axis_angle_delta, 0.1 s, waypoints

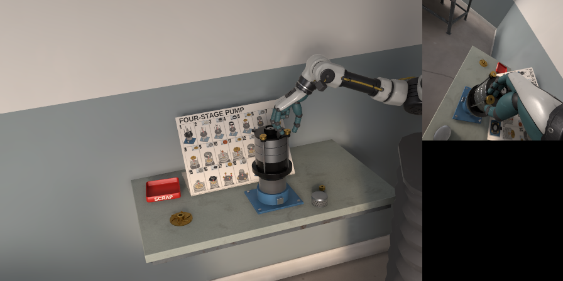R 456 -365 283, 0 0 -100, 95 32 0, 27, tips 15 25 125, 24 67 125, 6 68 125, -10 41 64, -22 40 57. Base. Camera 259 943 880, 30 -85 -43, -95 -29 -9

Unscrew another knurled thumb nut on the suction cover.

position: 0.1 0.1 -0.1; rotation: 0.00 0.00 -1.00 48.7; thumb: 0.0 0.0 0.0; index: -0.1 0.1 0.1; middle: -0.1 0.0 0.0; ring: 0.0 -0.1 0.2; little: 0.0 -0.1 0.2
base: 0.0 0.1 0.0
